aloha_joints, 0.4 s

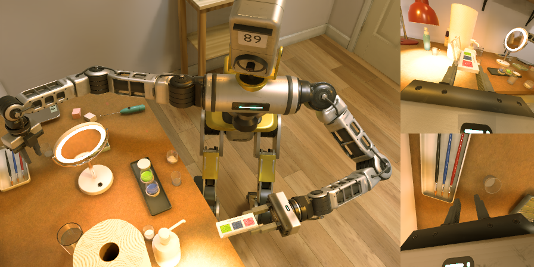R joints 99 103 -85 65 -96 97 -102, 223 -718 814, 7 -3 -100, -88 46 -8, 32. L joints 41 43 -52 115 108 -20 133, 453 -4 867, 34 -94 0, -94 -34 0, 41. Torso joints 221. Base. Camera 885 -114 1706, -66 -4 -75, -6 100 0
[0.716, 0.757, -0.899, 1.999, 1.878, -0.345, 2.324, 0.37, 1.730, 1.800, -1.492, 1.127, -1.684, 1.691, -1.773, 0.29, 0.221, 0.000, 0.000, 0.000]

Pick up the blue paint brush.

[0.716, 0.757, -0.899, 1.998, 1.879, -0.345, 2.324, 0.28, 1.715, 1.724, -1.414, 0.893, -1.776, 1.699, -1.648, 0.29, 0.221, 0.000, 0.000, 0.000]
